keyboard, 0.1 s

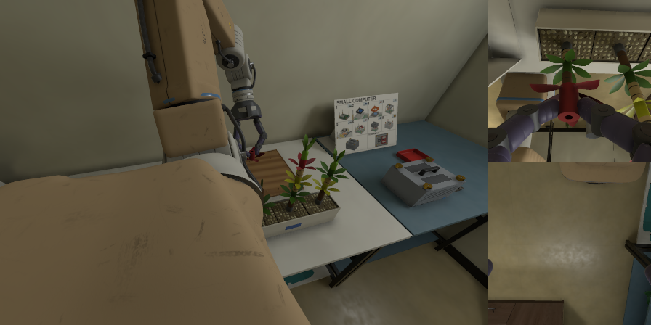R 380 309 -185, 0 100 0, -23 0 97, 126, tips 0 -74 146, 0 74 147. L 23 324 429, 17 87 -47, 94 0 34, 11, tips 0 13 145, 0 -14 146. Base. Head 77 40. Camera 616, 0 65 76, 100 0 0

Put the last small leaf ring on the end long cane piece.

L> d5 r4 s19 e1 x11
